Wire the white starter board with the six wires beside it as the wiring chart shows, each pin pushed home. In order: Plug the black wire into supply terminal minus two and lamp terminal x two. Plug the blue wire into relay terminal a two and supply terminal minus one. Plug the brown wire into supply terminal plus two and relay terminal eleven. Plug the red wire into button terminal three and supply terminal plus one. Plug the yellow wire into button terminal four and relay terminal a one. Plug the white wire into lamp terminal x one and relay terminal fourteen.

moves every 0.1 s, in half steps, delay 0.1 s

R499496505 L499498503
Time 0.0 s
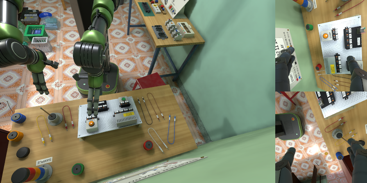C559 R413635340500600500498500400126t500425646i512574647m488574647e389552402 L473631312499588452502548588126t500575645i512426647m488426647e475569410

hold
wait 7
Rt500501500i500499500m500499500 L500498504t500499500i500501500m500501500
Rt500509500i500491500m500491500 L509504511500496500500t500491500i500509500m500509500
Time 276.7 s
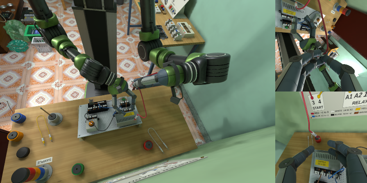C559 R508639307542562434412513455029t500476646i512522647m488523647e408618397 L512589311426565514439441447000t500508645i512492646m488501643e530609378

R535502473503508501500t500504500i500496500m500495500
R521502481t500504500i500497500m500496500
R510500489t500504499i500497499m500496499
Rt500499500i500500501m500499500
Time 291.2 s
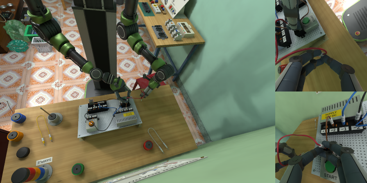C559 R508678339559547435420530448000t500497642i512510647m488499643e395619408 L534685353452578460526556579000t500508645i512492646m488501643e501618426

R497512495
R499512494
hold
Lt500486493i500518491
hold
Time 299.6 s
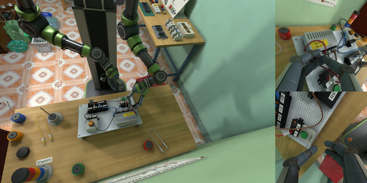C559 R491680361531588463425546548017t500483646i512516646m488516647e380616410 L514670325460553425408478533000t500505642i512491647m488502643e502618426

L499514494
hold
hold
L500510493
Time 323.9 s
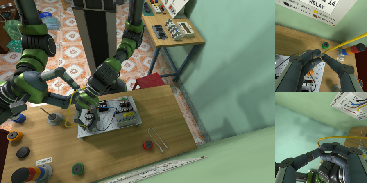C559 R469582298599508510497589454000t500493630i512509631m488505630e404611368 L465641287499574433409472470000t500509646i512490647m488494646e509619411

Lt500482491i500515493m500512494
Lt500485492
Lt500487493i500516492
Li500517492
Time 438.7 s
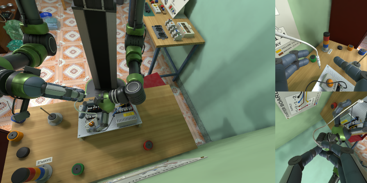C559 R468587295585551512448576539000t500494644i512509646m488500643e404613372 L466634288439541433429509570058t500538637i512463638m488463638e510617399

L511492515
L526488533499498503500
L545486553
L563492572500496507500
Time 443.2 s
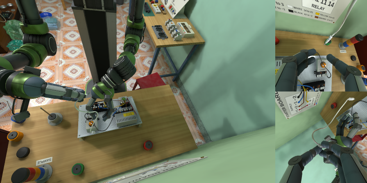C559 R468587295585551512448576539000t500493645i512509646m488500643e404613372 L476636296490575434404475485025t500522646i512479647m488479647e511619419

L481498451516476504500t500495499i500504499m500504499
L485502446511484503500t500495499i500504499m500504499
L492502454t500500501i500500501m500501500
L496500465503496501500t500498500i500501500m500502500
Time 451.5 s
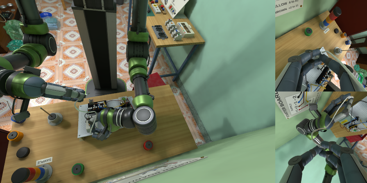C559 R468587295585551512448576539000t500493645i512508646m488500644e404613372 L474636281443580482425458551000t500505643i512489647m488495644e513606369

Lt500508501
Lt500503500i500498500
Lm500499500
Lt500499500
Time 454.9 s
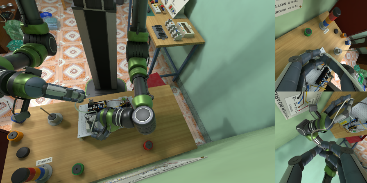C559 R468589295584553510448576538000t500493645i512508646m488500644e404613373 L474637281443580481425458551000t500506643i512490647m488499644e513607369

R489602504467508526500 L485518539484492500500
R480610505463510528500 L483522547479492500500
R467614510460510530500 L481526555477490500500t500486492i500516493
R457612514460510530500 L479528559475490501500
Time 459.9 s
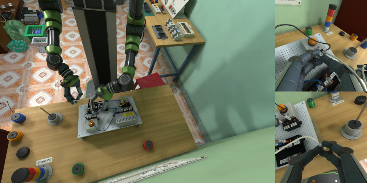C559 R432678333514570430401515496000t500495644i512510647m488500644e391607449 L463667314454553428413489547000t500505643i512490647m488499644e511618429

L500504500
L502504499
L502504499
L502504499
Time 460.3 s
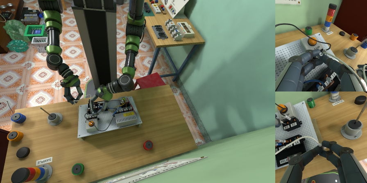C559 R432678333514570430401515496000t500495644i512510647m488500644e391607449 L463667313454553428413489547000t500505643i512490647m488499644e511618428

L500504500
L499506498
L499506498
hold
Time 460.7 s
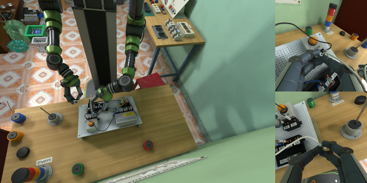C559 R432678333514570430401515496000t500495644i512510647m488500644e391607449 L463668313454553428413489547000t500505643i512490647m488499644e511618428

hold
hold
L502504499t500479487i500523488m500514492
L501508497t500475483i500526486m500517490
L501512495t500475483
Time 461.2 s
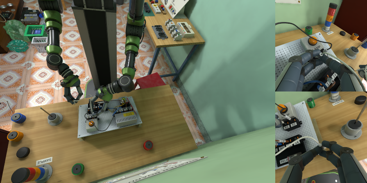C559 R432678333514570430401515496000t500495644i512510647m488500644e391607449 L463668313454552428413489547000t500505643i512490647m488500643e511618427

L500514493
hold
L501508497
hold
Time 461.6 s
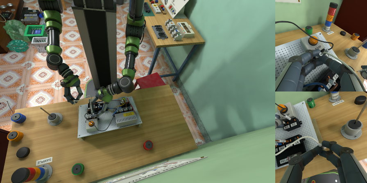C559 R432678333514570430401515496000t500495644i512510647m488500644e391607449 L463670312454552428413489548000t500504642i512490647m488501643e511618426

hold
L501510497
R499500498 L501512497t500475484i500527485m500516490
L500514496
L501514497
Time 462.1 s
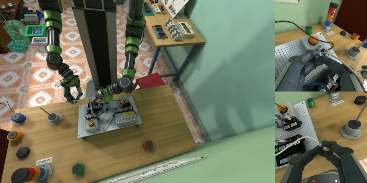C559 R432678333514570430401515496000t500495644i512510647m488500644e391607449 L463670312454552428413489548000t500504642i512490647m488501643e511618426

L501514497
hold
hold
L503512498
L506514499
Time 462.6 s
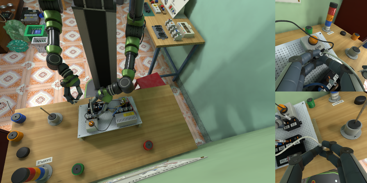C559 R432678333514570430401515496000t500495644i512510647m488500644e391607449 L463670312454552428413489548000t500504642i512490647m488501642e511618426

hold
L503514501
L500512500
L499512498
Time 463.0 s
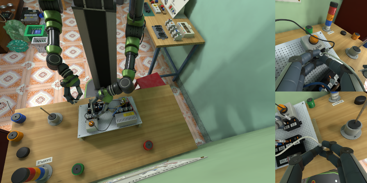C559 R432678333514570430401515496000t500495644i512510647m488500644e391607449 L464671312454552428413489548000t500504642i512490647m488501642e511618426

hold
L500508496
L500510496
L500510493
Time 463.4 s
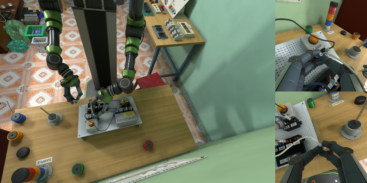C559 R432678333514570430401515496000t500495644i512510647m488500644e391607449 L463671312454552428413489548000t500504642i512490647m488501642e511618425

L503510494
L505510493
L506510494
L506510494
L507512496
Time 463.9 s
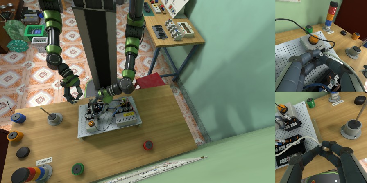C559 R432678333514570430401515496000t500495644i512510647m488500644e391607449 L463671312454552428413489548000t500504642i512491646m488501642e511618425

hold
L506512499
L503512498
L502512499
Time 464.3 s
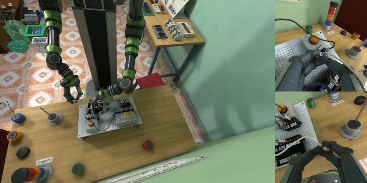C559 R431678333514570430401515496000t500495644i512510647m488500644e391607449 L464671312454552428413489548000t500504642i512491646m488501642e511618425

L501512497
hold
L502512496
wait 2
L502506499t500478486i500524487m500513492
R502500499500498500500 L504500502t500491495i500512494m500501498
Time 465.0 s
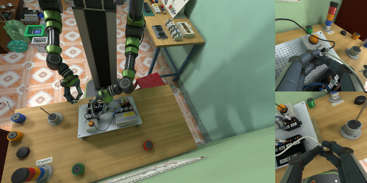C559 R432678333514570430401515496000t500495644i512510647m488500644e391607449 L464671312454552428413489548000t500504642i512491646m488501642e511618425

R505492501497496499500 L504500502t500507502i500499499m500488503
R509480504495492496500 L505498504t500513504i500494500m500483504
R518460508492484493500 L510494513t500514504i500493500
R528442512488476488500 L516482528t500512503i500493500m500491502
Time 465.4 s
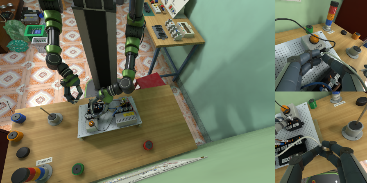C559 R433676333516569430402516493000t500495644i512510647m488500644e392607449 L464671312454553428413489547006t500512644i512487646m488490645e511618426

R538432510486468485500 L530462552500498500500t500504501i500497500
R546432508485464483500 L542446573501496502500t500499499i500500501
R555442498484462481500 L553440594505488501500t500498499i500501500
R558454489484462481500 L553450606513482502500
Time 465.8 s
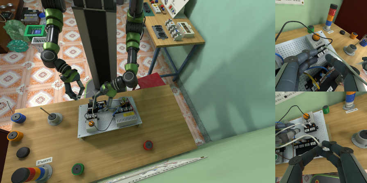C559 R439666335534562429406522474000t500495644i512510647m488500644e395607451 L469665320455553428412488546018t500518646i512483647m488484646e510617434

R557472483484466481500 L537486615519478505500
R552488479487468482500 L516526615524480505500
R542510478490476487500 L495564603524484509500
R533526476492482491500 L482582585520488511500
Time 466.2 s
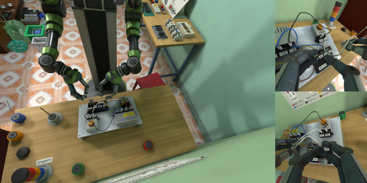C559 R449661332553552433415528455000t500495644i512510647m488500644e396610444 L475664339462560429408482534017t500518645i512484646m488484646e507611453

R521532481497488495500 L481586562515492514500
R513528486 L488576546510494513500
R505518493 L493558532506494510500
R501508497500500500500 L496538521504496507500
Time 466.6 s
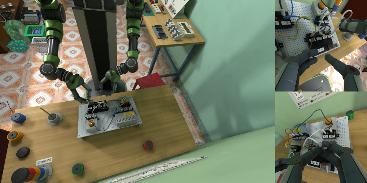C559 R453665329559548435420530449000t500495644i512510647m488500644e397613436 L473677349461563433408473528017t500518645i512484646m488484646e509608459

L498522513
hold
R500500500 L501504502501500502500
L500500500
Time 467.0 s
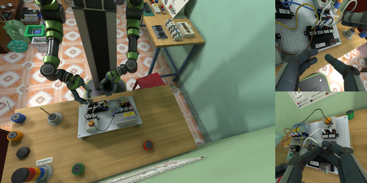C559 R453666329559548435420530449000t500495644i512510647m488500644e397613436 L473681351460563433408470526017t500518645i512484646m488484646e509608459

hold
hold
R502508499498498501500
R501516497
R503526494495498503500
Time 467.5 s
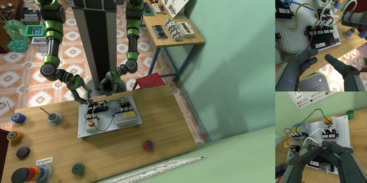C559 R453666329559548435420530449000t500495644i512510647m488500644e397614435 L473681351460563433408470526017t500518645i512484646m488484646e508608459

R501530490495498503500
R502528492495496503500
R501522495
hold
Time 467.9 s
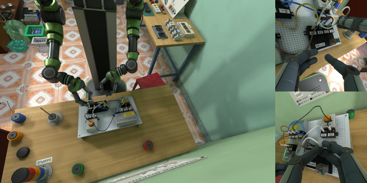C559 R453671327559547435420527447000t500495644i512510647m488500644e397614432 L473681351460563433408470526017t500518645i512484646m488484646e508608459

hold
hold
R500500500
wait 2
R500500500497500502500
R500502500492496502500
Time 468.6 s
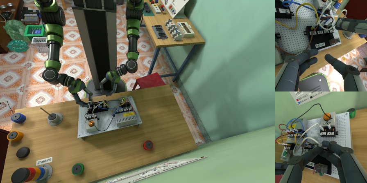C559 R453672327560547435420527446000t500495644i512510647m488500644e397615431 L473681351460563433408470526017t500518645i512484646m488484646e508608459

R498502501490496503500
R500504500
R500504500
R500506500
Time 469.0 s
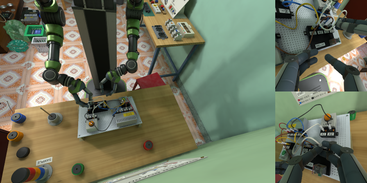C559 R453673327560545434421523443000t500495644i512510647m488500644e397615431 L473681351460563433408470526017t500518645i512484646m488484646e508608459

hold
R499504498
R501504497
R501504497
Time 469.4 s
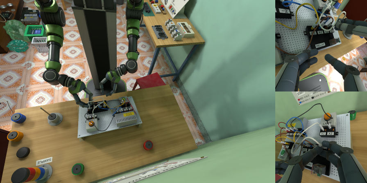C559 R453674327560545434421523443000t500495644i512510647m488500644e397615431 L473681351460563433408470526017t500518645i512484646m488484646e508608459

R502504499
R502506499
hold
hold
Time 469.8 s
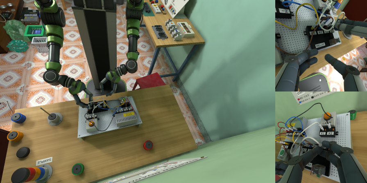C559 R453674326560545434421523443000t500495644i512510647m488500644e397615430 L473681351460563433408470526017t500518645i512484646m488484646e508608459

hold
R499506498t500518489i500480490m500489494
R500508496t500526483i500474486m500483490
R501512495t500526482i500473485m500482490
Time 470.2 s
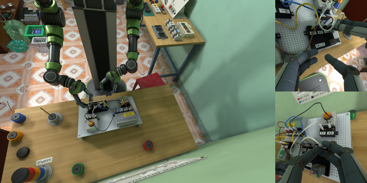C559 R453675326560545434421523443000t500495644i512510647m488500644e397615430 L473681351460563433408470526017t500518645i512484646m488484646e508608459

R501512495m500483490
R502510496i500472485
R501508497t500524484
hold
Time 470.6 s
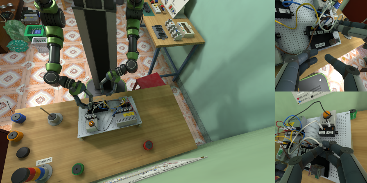C559 R453676326560545434421523443000t500497642i512510647m488499643e397616428 L473681352460563433408470526017t500518645i512484646m488484646e508608459

hold
R504508495
R509508492t500525484i500471484m500483490
R509510492
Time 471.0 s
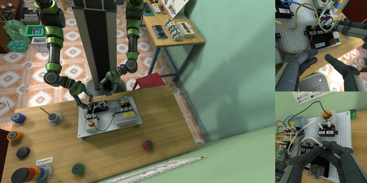C559 R454676325560545434421523443000t500497642i512510647m488499643e397616428 L473681352460563433408470526017t500518645i512484646m488484646e508608459

R508512493
hold
hold
hold
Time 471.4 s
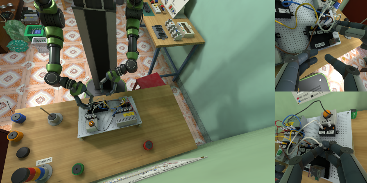C559 R454677325560545434421523443000t500497642i512510647m488498643e397616427 L472681352460563433408470526017t500518645i512484646m488484646e508608459

hold
R507508492
R508510490
R510512489
hold
R507514489
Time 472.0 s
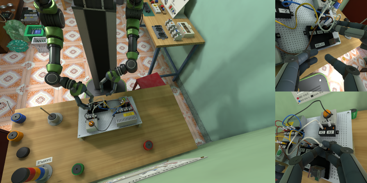C559 R454677325560545434421523443000t500497642i512510647m488498643e397616427 L472681352460563433408470526017t500518645i512484646m488484646e508608459

hold
hold
hold
R506504494t500513493i500485494m500491496 L500488500t500502500i500498500m500498500
